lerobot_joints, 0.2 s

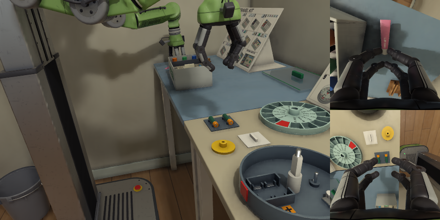R joints 22 -28 88 53 120 148 -78, 434 -337 996, 0 0 -100, -100 7 0, 30, tips 19 -23 147, 18 23 147, -18 23 146, -18 -23 147. L joints 22 -18 64 47 36 -111 -61, 462 350 840, 3 1 -100, -27 96 0, 8, tips 19 11 146, 18 -13 146, -18 -6 145, -18 4 145. Torso joints 777. Base. Camera 229 -894 1147, 10 91 -41, 98 -15 -11
{"right_j1.pos": 21.8, "right_j2.pos": -28.4, "right_j3.pos": 88.1, "right_j4.pos": 53.3, "right_j5.pos": 119.7, "right_j6.pos": 148.4, "right_j7.pos": -78.0, "right_grip.pos": 24, "right_thumb_x.pos": 18.8, "right_thumb_y.pos": -23.1, "right_thumb_z.pos": 146.8, "right_index_x.pos": 18.4, "right_index_y.pos": 22.9, "right_index_z.pos": 146.7, "right_middle_x.pos": -18.4, "right_middle_y.pos": 23.2, "right_middle_z.pos": 146.3, "right_ring_x.pos": -18.4, "right_ring_y.pos": -22.9, "right_ring_z.pos": 146.6, "left_j1.pos": 21.9, "left_j2.pos": -18.1, "left_j3.pos": 64.2, "left_j4.pos": 46.8, "left_j5.pos": 36.1, "left_j6.pos": -110.7, "left_j7.pos": -60.5, "left_grip.pos": 6, "left_thumb_x.pos": 18.6, "left_thumb_y.pos": 10.6, "left_thumb_z.pos": 145.9, "left_index_x.pos": 18.4, "left_index_y.pos": -13.0, "left_index_z.pos": 145.6, "left_middle_x.pos": -18.4, "left_middle_y.pos": -6.1, "left_middle_z.pos": 145.4, "left_ring_x.pos": -18.4, "left_ring_y.pos": 4.1, "left_ring_z.pos": 145.3, "t1.pos": 777.1, "forward.pos": 0.0, "left.pos": 0.0, "turn_left.pos": 0.0}

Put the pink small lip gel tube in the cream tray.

{"right_j1.pos": 21.8, "right_j2.pos": -28.4, "right_j3.pos": 88.1, "right_j4.pos": 53.3, "right_j5.pos": 119.7, "right_j6.pos": 148.4, "right_j7.pos": -78.0, "right_grip.pos": 24, "right_thumb_x.pos": 18.8, "right_thumb_y.pos": -23.2, "right_thumb_z.pos": 146.9, "right_index_x.pos": 18.4, "right_index_y.pos": 22.8, "right_index_z.pos": 146.7, "right_middle_x.pos": -18.4, "right_middle_y.pos": 23.6, "right_middle_z.pos": 146.3, "right_ring_x.pos": -18.4, "right_ring_y.pos": -23.9, "right_ring_z.pos": 146.6, "left_j1.pos": 22.0, "left_j2.pos": -22.5, "left_j3.pos": 71.3, "left_j4.pos": 50.7, "left_j5.pos": 40.6, "left_j6.pos": -116.9, "left_j7.pos": -63.2, "left_grip.pos": 0, "left_thumb_x.pos": 18.6, "left_thumb_y.pos": -3.3, "left_thumb_z.pos": 139.4, "left_index_x.pos": 18.4, "left_index_y.pos": 8.3, "left_index_z.pos": 135.3, "left_middle_x.pos": -18.4, "left_middle_y.pos": 13.5, "left_middle_z.pos": 134.6, "left_ring_x.pos": -18.4, "left_ring_y.pos": -16.5, "left_ring_z.pos": 133.7, "t1.pos": 777.1, "forward.pos": 0.0, "left.pos": 0.0, "turn_left.pos": 0.0}
